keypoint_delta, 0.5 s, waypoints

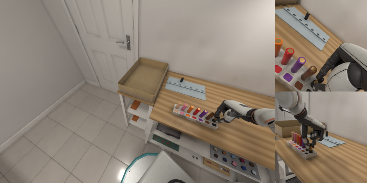R 495 540 259, -1 100 0, 34 0 94, 0, tips 21 50 176, 23 80 178, 9 62 94, -14 58 83, -30 58 75. Base. Camera 611, 0 75 66, 100 0 0

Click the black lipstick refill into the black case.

R499510500502501503499501495t503522492i503478492m500502495r499502496l500501497 B500500500
